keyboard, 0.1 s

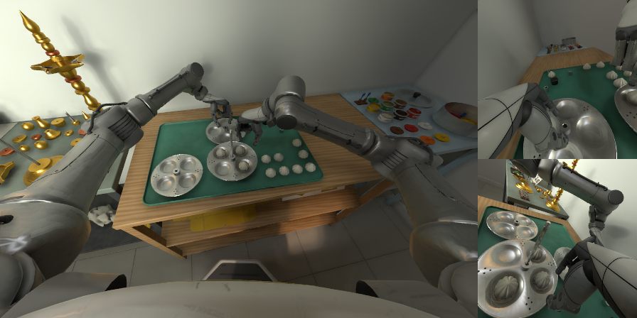R 32 429 444, -3 100 -5, -84 0 53, 27, tips 14 20 134, 17 81 135, 7 47 80, -11 43 71. L -70 478 613, 19 91 -36, -89 0 -46, 24, tips 14 -23 135, 17 -78 136, 7 -47 80, -11 -43 71. Camera 535, 0 78 63, 100 0 0

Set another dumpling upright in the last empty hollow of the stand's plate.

R> d11 f6 s4 i2 e3 l2
